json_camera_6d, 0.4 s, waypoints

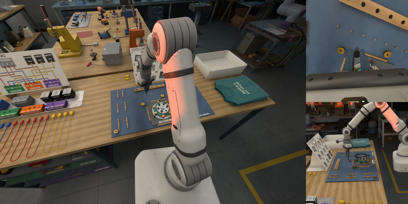R -47 -90 823, -1 61 79, 78 -50 39, 12. Base. Head -6 52. Camera 708, 0 -62 -79
{"arm": {"position": [-0.047, -0.090, 0.823], "rotation": [-0.631, -0.614, 0.473, 0.775, -0.496, 0.391], "gripper": 0.012}, "base": [0.000, 0.000, 0.000], "head": [-0.112, 0.906]}

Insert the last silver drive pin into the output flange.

{"arm": {"position": [0.064, -0.001, 0.753], "rotation": [-0.850, -0.415, 0.325, 0.527, -0.669, 0.524], "gripper": 0.000}, "base": [0.000, 0.000, 0.000], "head": [-0.113, 0.905]}
